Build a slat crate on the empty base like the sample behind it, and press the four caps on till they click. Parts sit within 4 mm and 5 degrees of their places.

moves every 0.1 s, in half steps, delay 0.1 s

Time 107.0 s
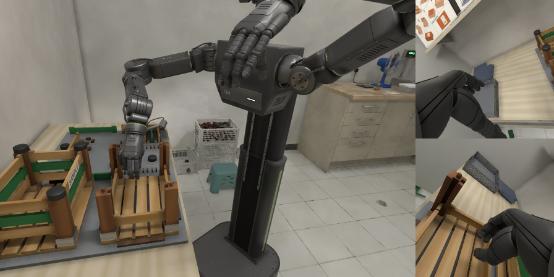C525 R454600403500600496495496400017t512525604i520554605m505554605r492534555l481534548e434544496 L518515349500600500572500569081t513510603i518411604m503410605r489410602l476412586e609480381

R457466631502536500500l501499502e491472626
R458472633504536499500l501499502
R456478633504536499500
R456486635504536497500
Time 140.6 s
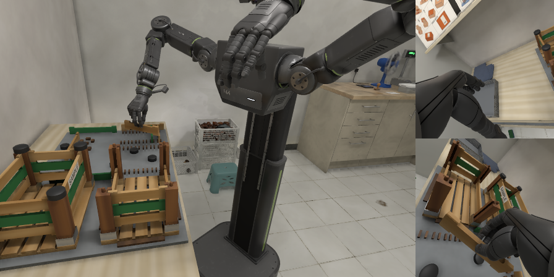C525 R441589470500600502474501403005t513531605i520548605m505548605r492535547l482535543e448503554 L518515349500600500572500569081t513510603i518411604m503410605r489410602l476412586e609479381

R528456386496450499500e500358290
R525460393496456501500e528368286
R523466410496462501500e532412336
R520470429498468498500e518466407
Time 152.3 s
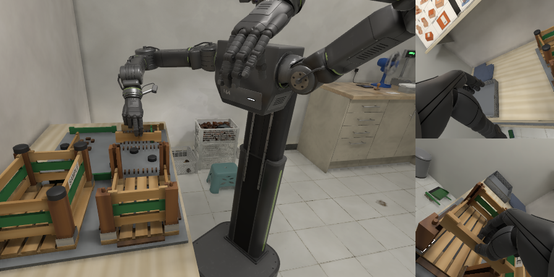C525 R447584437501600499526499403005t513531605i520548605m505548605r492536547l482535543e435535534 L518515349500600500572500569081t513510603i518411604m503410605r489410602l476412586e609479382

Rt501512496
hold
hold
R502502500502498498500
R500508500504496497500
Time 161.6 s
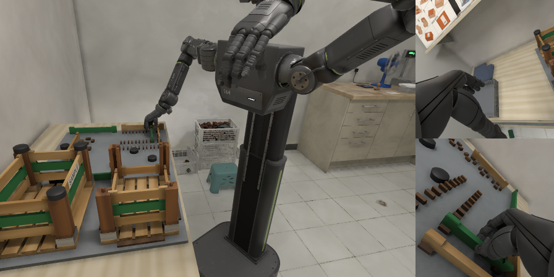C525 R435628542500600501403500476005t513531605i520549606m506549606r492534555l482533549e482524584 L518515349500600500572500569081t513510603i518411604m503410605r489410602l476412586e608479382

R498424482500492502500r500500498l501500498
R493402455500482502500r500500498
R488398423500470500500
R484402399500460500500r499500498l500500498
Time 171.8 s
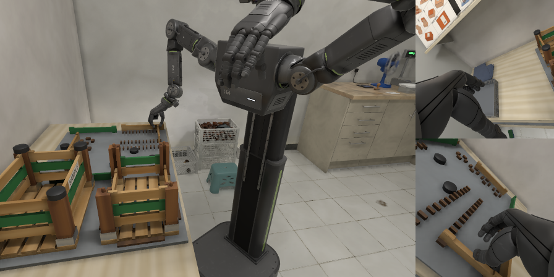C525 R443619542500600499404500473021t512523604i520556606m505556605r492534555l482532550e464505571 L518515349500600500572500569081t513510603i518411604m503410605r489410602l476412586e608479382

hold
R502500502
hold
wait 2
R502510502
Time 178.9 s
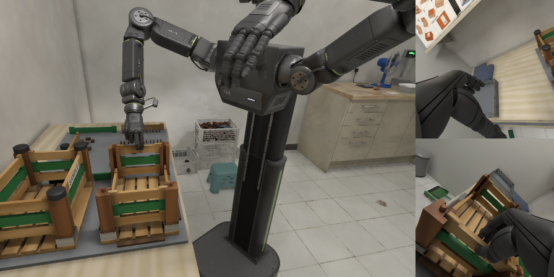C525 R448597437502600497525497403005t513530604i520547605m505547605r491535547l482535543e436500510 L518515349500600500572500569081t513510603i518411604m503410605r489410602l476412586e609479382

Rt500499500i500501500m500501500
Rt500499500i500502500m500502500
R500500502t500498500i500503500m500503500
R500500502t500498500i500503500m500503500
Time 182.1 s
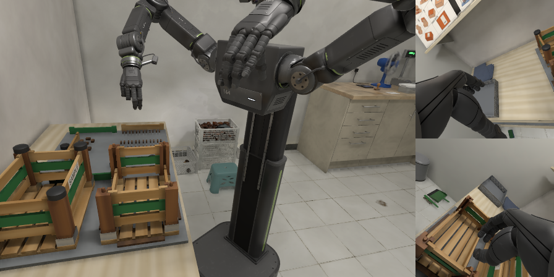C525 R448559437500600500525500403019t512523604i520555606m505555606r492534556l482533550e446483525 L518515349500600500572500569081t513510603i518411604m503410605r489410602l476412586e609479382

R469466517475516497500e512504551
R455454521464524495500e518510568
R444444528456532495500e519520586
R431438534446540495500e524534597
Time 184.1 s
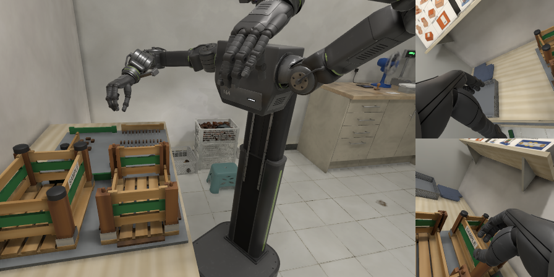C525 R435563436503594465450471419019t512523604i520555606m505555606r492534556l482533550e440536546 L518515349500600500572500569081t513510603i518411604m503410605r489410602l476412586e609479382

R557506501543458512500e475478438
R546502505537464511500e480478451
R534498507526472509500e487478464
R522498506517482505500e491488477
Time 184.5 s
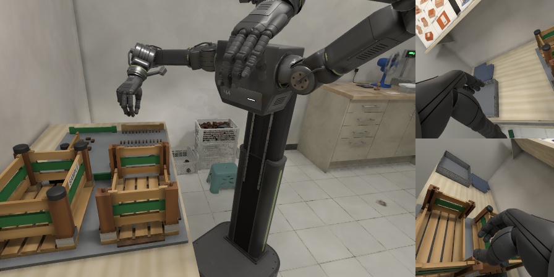C525 R446565436502600492473493404019t512523604i520555606m505555606r492534556l482533550e435533535 L518515349500600500572500569081t513510603i518411604m503410605r489410602l476412586e609479382

R511498504509490502500
hold
hold
hold
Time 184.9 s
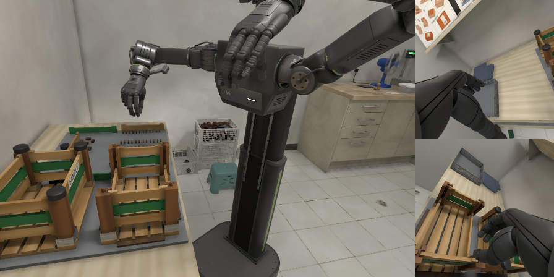C525 R448565437500600500482500402019t512523604i520555606m505555606r492534556l482533550e434531532 L518515349500600500572500569081t513510603i518411604m503410605r489410602l476412586e609479382

B500499501
R500500502 B496495507
B490486519
B483475533
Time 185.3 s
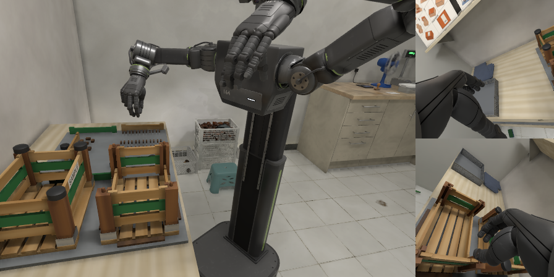C525 R448565436500600500483500401019t512523604i520555606m505555606r492534556l482533550e433531532 L520516349500600500571500570081t513510603i518411604m503410605r489410602l476412586e609479383

B478464546
B473456557
B469450565
B466445571
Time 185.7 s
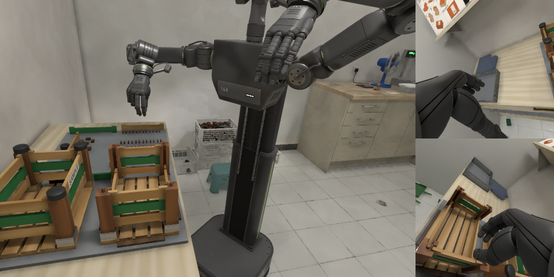C525 R453565440500600500497500400019t512523604i520555606m505555606r492534556l482533550e425531533 L536515364500600500561500580081t513510603i518411604m503410605r489410602l476412586e618479407

B466443573
B466443573
B468446570
B470451564
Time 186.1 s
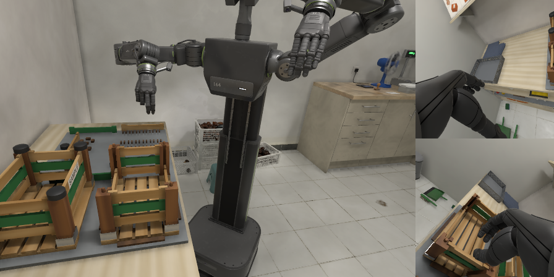C525 R457565446500600500518500402019t512523604i520555606m505555606r492534556l482533550e411532530 L554515389500600500542500591081t513510603i518411604m503410605r489410602l476412586e626479447

B474458555
B479467543
B485477531
B492488517
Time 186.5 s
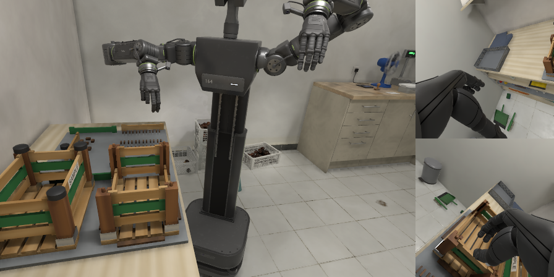C525 R459565451500600500533500406019t512523604i520555606m505555606r492534556l482533550e401532526 L563515410500600500528500596081t513510603i518411604m503410605r489410602l476412586e626479480

hold
hold
hold
hold
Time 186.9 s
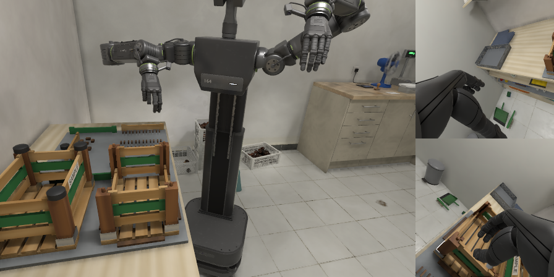C525 R460565450500600500535500406019t512523604i520555606m505555606r492534556l482533550e399532525 L566516410500600500527500596081t513510603i518411604m503410605r489410602l476412586e626479486

hold
hold
hold
hold
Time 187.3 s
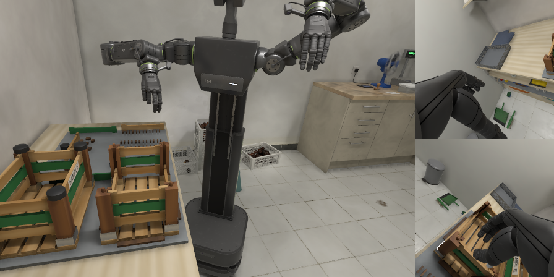C525 R460565451500600500534500406019t512523604i520555606m505555606r492534556l482533550e399531525 L565515411500600500527500596081t513510603i518411604m503410605r489410602l476412586e626479486

hold
R474502495496502499500
R445504491491502498500
R411506483487504495500
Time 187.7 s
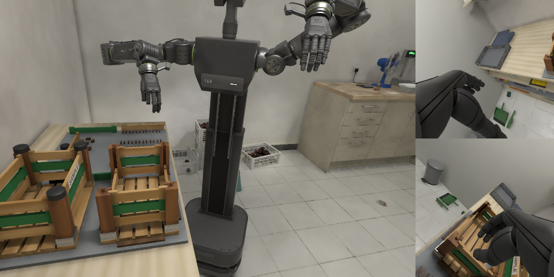C525 R458565450500600499534499406019t512523604i520555606m505555606r492534556l482533550e399532526 L566516411500600500527500596081t513510603i518411604m503410605r489410602l476412586e626479486

R387508478483504495500
R374510472482506493500
R369512469480506494500
R371512469480506494500
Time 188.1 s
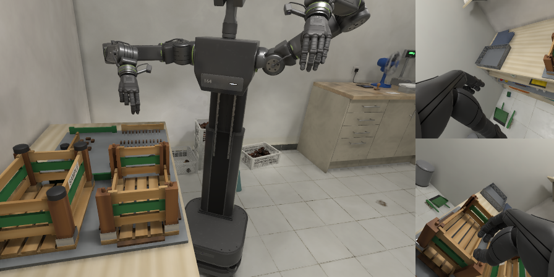C525 R440567445504599490532489406019t512523604i520555606m505555606r492534556l482533550e397532537 L565515411500600500527500596081t513510603i518411604m503410605r489410602l476412586e626479486

R371512469479506496500
R372510471479506496500
R370512471481506496500
R372516471481506496500
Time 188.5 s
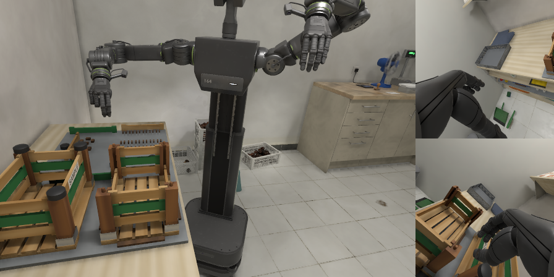C525 R418569439507597479528478407019t512523604i520555606m505555606r492534556l482533550e397532543 L565515411500600500527500596081t513510603i518411604m503410605r489410602l476412586e626479486

R374522471481506496500
R387544474481506496500
R401570477483506497500
R429596484487504498500e508540470
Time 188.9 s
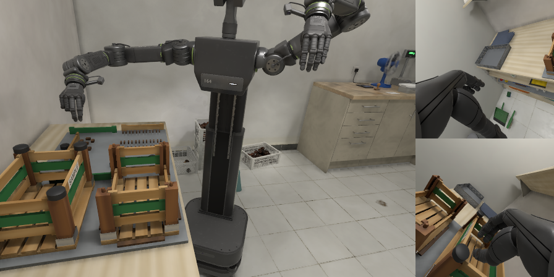C525 R398574434510594468525467409019t512523604i520555606m505555606r492534556l482533550e397535542 L565515411500600500527500596081t513510603i518411604m503410605r489410602l476412586e626479486

R457616490
R481628498
R496632501
R500634502
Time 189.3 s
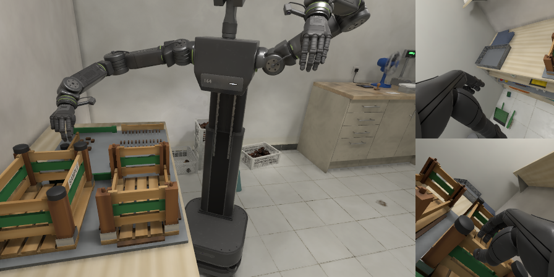C525 R390593432510593464523463410019t512523604i520555606m505555606r492534556l482533550e398542537 L565515411500600500527500596081t513510603i518411604m503410605r489410602l476412586e626479486

R503630504
R503616504m500501500
R504596501
R504562501
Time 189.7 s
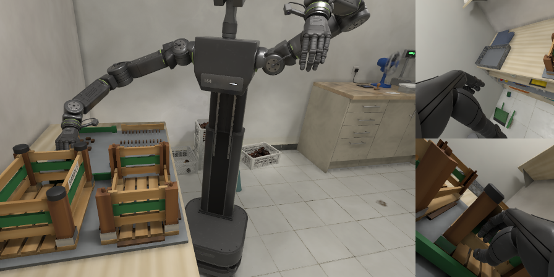C525 R389614432510593464523463410019t512523604i520555606m505554605r492534556l482533550e403555533 L565515411500600500527500596081t513510603i518411604m503410605r489410602l476412586e626479486

Re508514488
hold
hold
Rm500501500
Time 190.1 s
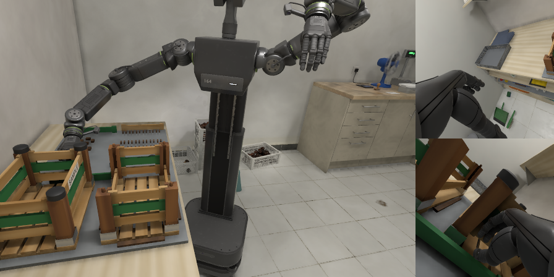C525 R390620432510593464523463410019t512523604i520555606m505555605r492534556l482533550e405559531 L565515411500600500527500596081t513510603i518411604m503410605r489410602l476412586e626479486

hold
R496502503
R489508506498504500500
R487520509
R491534508
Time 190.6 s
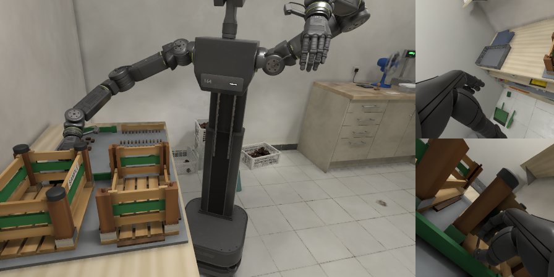C525 R389621432509593464523463410019t512523604i520555606m505555605r492534556l482533550e405559530 L565515411500600500527500596081t513510603i518411604m503410605r489410602l476412586e626479486

R497542505t500505500i500494500m500495500
R499542504
R500532502t500505500i500494500m500495500
R502518502t500505500i500494500m500494500
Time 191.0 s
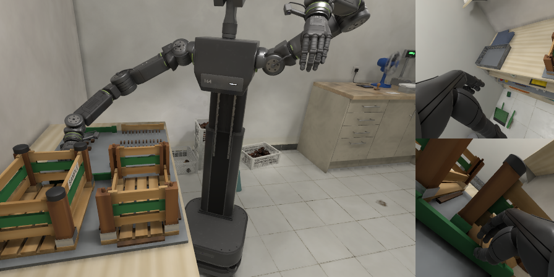C525 R388627433509593463522462410012t512527605i520551606m505552606r492534556l482533550e408564528 L565515411500600500527500596081t513510603i518411604m503410605r489410602l476412586e626479486

Rt500505500i500494500m500495500
Rt500499500i500499500m500494500
Rt501505498i499496498m500498498
Rt502511496i498494497m500496497r500500498l500500498
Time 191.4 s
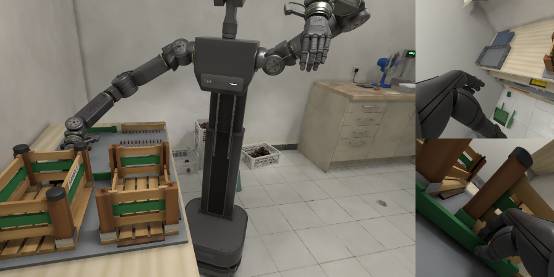C525 R388629433509593463522462410007t512528605i521547607m505548606r492534556l482533550e409565527 L565515411500600500527500596081t513510603i518411604m503410605r489410602l476412586e626479486

Rt502518494i498492497m499495497
Rm499494497r500500497l501500498
R502496502l501501498
Ri498492497r500500498
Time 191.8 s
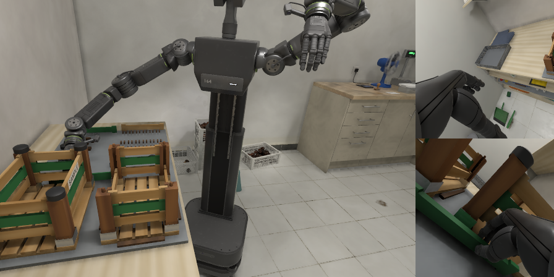C525 R388629433509593463522462410004t512530604i520547606m505548605r492534554l482533548e409565527 L565515411500600500527500596081t513510603i518411604m503410605r489410602l476412586e626479486

Rr500500498l500500498
Rr500500498l500500498
hold
Rr500500498l500500498
hold
R502492502
R502468502r500501498l500501499
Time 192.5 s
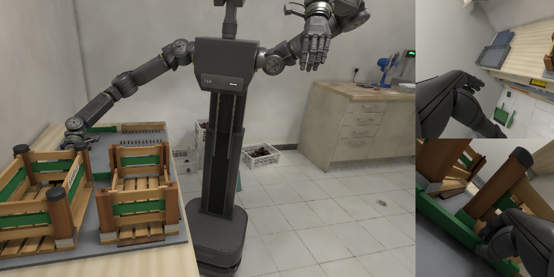C525 R388629433509593463522462410004t512530604i520547606m505547605r492534550l482534545e409565527 L565515411500600500527500596081t513510603i518411604m503410605r489410602l476412586e626479486

R500438502
R500402502
R500376502
R503360504
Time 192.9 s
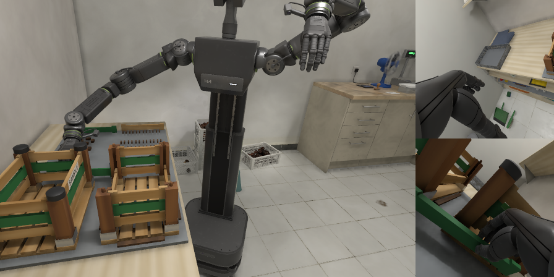C525 R388621433508593463522462410004t512530604i520547606m505547605r492534548l482535544e406560531 L565515411500600500527500596081t513510603i518411604m503410605r489410602l476412586e626479486

R503356504
R502356502
R502356502500500500500
R508356500500502500500
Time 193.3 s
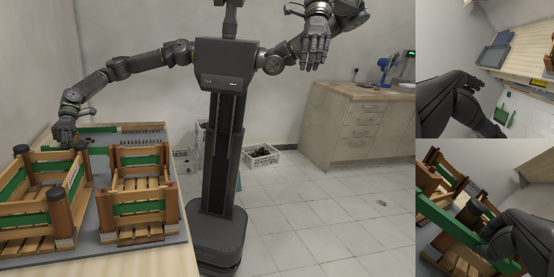C525 R388598433508593463522462410004t512530604i520547606m505547605r492535548l482535544e400547537 L565515411500600500527500596081t513510603i518411604m503410605r489410602l476412586e626479486

R518362500502508500500
R542384496504520499500
R566410493506532501500
R584448489506542501500
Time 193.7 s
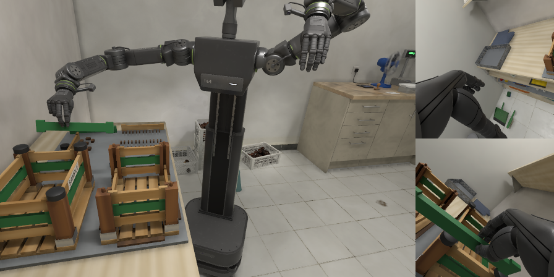C525 R390575433506593464518464409004t512530604i520547606m505547605r492535548l482535544e397537541 L565515411500600500527500596081t513510603i518411604m503410605r489410602l476412586e626479486

R593478487506546499500e498484492
R593498485504548497500
R593506485504548497500
R591506484504548499500
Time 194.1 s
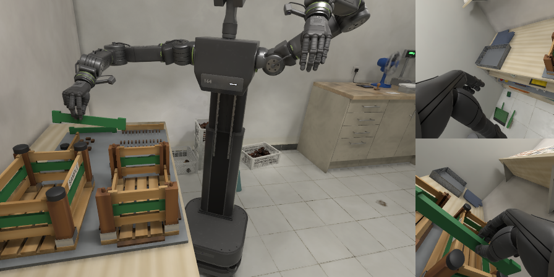C525 R404570431498595468495468405004t512530604i520547606m505547605r492535548l482535544e397534541 L565515411500600500527500596081t513510603i518411604m503410605r489410602l476412586e626479486

R591506484504550499500
R591506486504550499500
R589508486505548497500
R579508488505542497500e532526408
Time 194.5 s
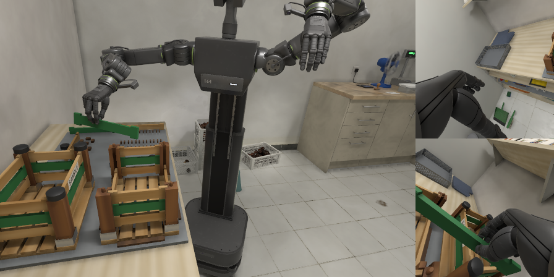C525 R419571428490596473468471410004t512530604i520547606m505547605r492535548l482535544e399538530 L565515411500600500527500596081t513510603i518411604m503410605r489410602l476412586e626479486

R571506490505536497500e529492412
R567506490504530497500e524428416
R568506492504530497500e534362405 Le500502498
R566506493504534497500e558328394
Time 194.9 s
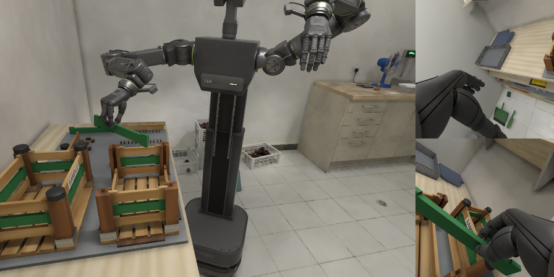C525 R432573426487597478449474418004t512530604i520547606m505547605r492535548l482535544e403538515 L565515411500600500527500596081t513510603i518411604m503410605r489410602l476412586e626479486

R564506493505540497500e588324390
R568506492505546497500e620344388
R573504489505548497500e640374394
R580504490505550497500e650406404
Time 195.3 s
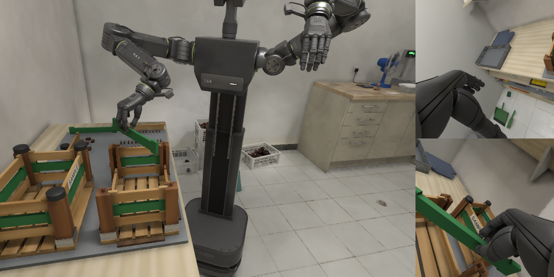C525 R444575424485597483432478430004t512530604i520547606m505547605r492535548l482535544e416510497 L565515411500600500527500596081t513510603i518411604m503410605r489410602l476412586e626479486

R585504489505550495500e653434418
R587508488503548495500e651456431
R589510488503548493500e647476442
R589512488503548493500e643490453
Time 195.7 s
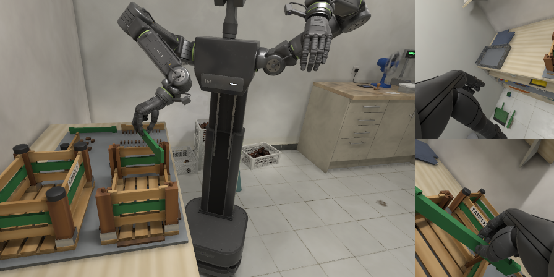C525 R458576422483598490414481452004t512530604i520547606m505547605r492535548l482535544e440496483 L566515411500600500527500596081t513510603i518411604m503410605r489410602l476412586e626479486

R582520490503542493500e627506462
R560538494501530494500e591528467
R536548499501518496500
R515538501
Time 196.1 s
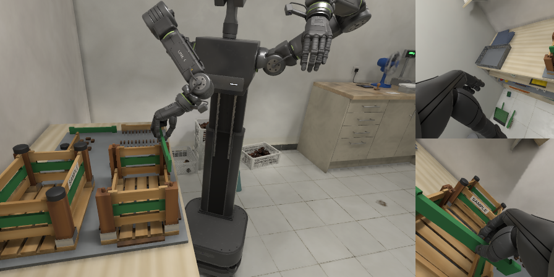C525 R472580419485599496405484474004t512530604i520547606m505547605r492535548l482535544e462496476 L566515411500600500527500596081t513510603i518411604m503410605r489410602l476412586e626479486

hold
hold
R499500504
hold
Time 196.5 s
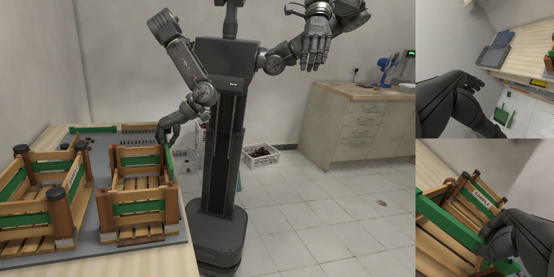C525 R474585419486599497404485478004t512530604i520547606m505547605r492535548l482535544e465500474 L565515411500600500527500596081t513510603i518411604m503410605r489410602l476412586e626479486

R499500504498500500500
R497504505496502499500
R495510507491502498500e489508498
R495516507491502498500e485514497
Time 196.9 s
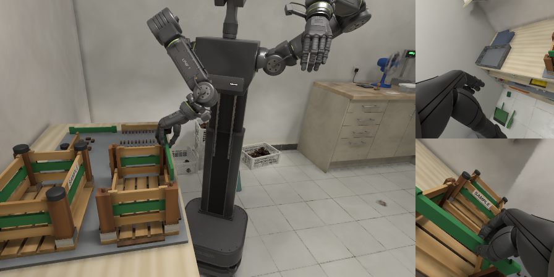C525 R474585419486599496404485478004t512530604i520547606m505547605r492535548l482535544e464500474 L566515411500600500527500596081t513510603i518411604m503410605r489410602l476412586e626479486

R497518507e487520495
R497518505e493522493
R498516502
R498520502
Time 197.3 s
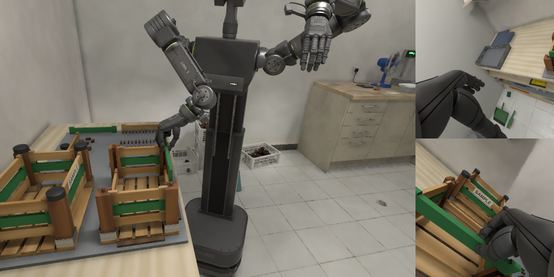C525 R474588420487599492403485479004t512530604i520547606m505547605r492535548l482535544e462502473 L566515411500600500527500596081t513510603i518411604m503410605r489410602l476412586e626479486

R499522504
R499518504
hold
R498504502
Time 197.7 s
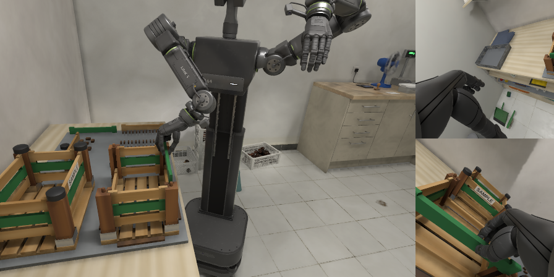C525 R474591420486599492403485479004t512530604i520547606m505547605r492535548l482535544e462505472 L566515411500600500527500596081t513510603i518411604m503410605r489410602l476412586e626479486

hold
hold
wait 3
R497498505
R495500505
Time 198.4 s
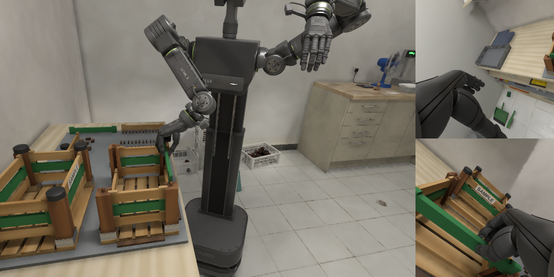C525 R474592420487599492403485479004t512530604i520547606m505547605r492535548l482535544e463506472 L566515411500600500527500596081t513510603i518411604m503410605r489410602l476412586e626479486

hold
hold
hold
R499518504e493524495
R499536504498500498500
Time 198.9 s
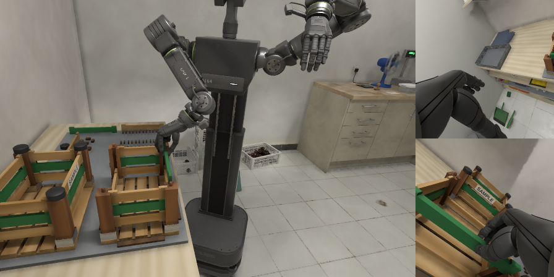C525 R473592420487599492403485479004t512530604i520547606m505547605r492535548l482535544e462505472 L566515411500600500527500596081t513510603i518411604m503410605r489410602l476412586e626479486

R496552503500500492500t501515494m500495498r500501499l500501499
R494556501503500483500
R494558501506500478500
R495556503505500476500
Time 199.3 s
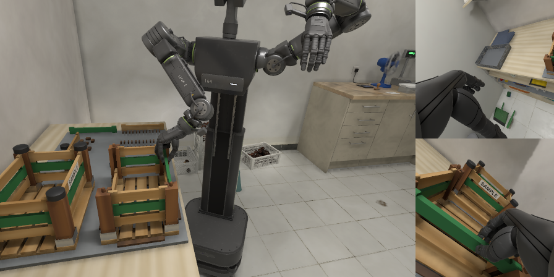C525 R473600420490599493403489479004t512530604i520547606m505547605r492535547l482535543e460512471 L566515411500600500527500596081t513510603i518411604m503410605r489410602l476412586e626479486

R496546503503500483500
R499534504t501512496i499494498m500496498r500501500
R498518502t500504499i500498499m500499499r500501500
R498510502t500499500i500501500m500501500r500499500
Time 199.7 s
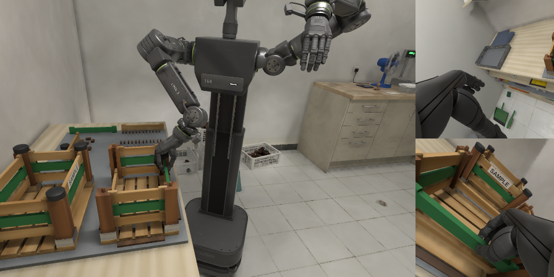C525 R473608420501600495402500480004t512530604i520547606m505547605r492536547l482536543e456517471 L566515411500600500527500596081t513510603i518411604m503410605r489410602l476412586e626479486

Rt500499500i500501500m500501500r500499500
Rt500498500i499502500m500502500
Rt500498500i500503500m500503500
Rt500495500i500507500m500506500r500500501l500499501
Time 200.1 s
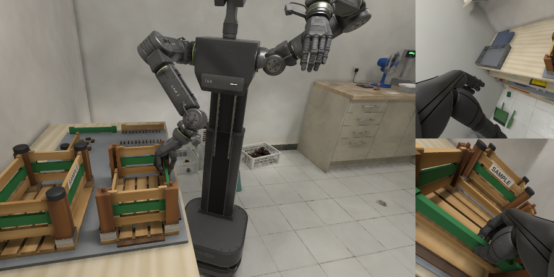C525 R473609420501600495402500479008t511528604i520548606m505549605r492535547l482536543e456518471 L566515411500600500527500596081t513510603i518411604m503410605r489410602l476412586e626479486

Rt501494500i500508500m500506500r500498502l501498502
Rt501496500i500506500r500499505l501497503
Rr500499504l500499505
R499482504l500499503
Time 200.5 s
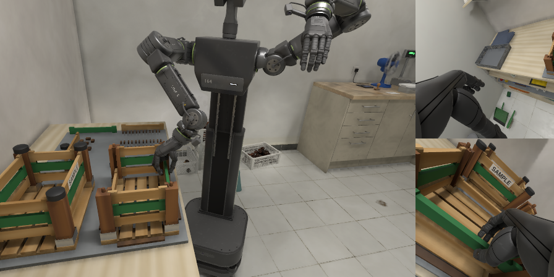C525 R473609420501600495402500479020t512522605i520556606m505555605r492534549l482533544e456518471 L566515411500600500527500596081t513510603i518411604m503410605r489410602l476412586e626479486

R499456504r500500502l500500502
R494422509500498500500i500499500l500500501e484442513
R481398518500494500500r500500502l500500501e470418524
R461396539502486500500l500500501
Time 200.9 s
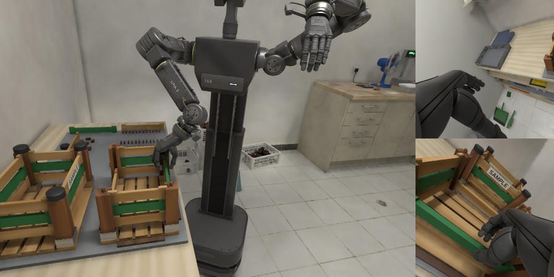C525 R473604420501600495402500479022t512522604i520557606m505556605r492534553l482533548e455514472 L566516411500600500527500596081t513510603i518411604m503410605r489410602l476412586e626479486

R435416564502478500500r500500502l500500501
R415442585502470500500l501500501
R403462597502466500500l501500501e394436583
R400474600502462500500e394448593
